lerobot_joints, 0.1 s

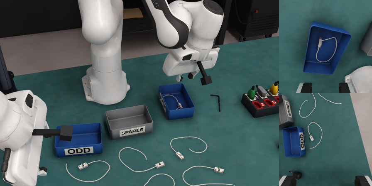R joints 140 -64 -91 120 -52 54 -172, 494 38 255, -13 42 -90, 87 -39 -31, 80. L joints -55 -18 12 165 3 44 -46, 271 574 157, -17 -12 -98, 3 -99 12, 36. Camera 1051 2 847, -70 35 -63, 44 90 1
{"right_j1.pos": 140.0, "right_j2.pos": -64.0, "right_j3.pos": -91.2, "right_j4.pos": 120.4, "right_j5.pos": -52.1, "right_j6.pos": 54.2, "right_j7.pos": -172.0, "right_grip.pos": 100, "left_j1.pos": -55.2, "left_j2.pos": -17.6, "left_j3.pos": 11.7, "left_j4.pos": 165.5, "left_j5.pos": 2.6, "left_j6.pos": 43.8, "left_j7.pos": -45.5, "left_grip.pos": 46}

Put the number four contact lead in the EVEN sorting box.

{"done": true}
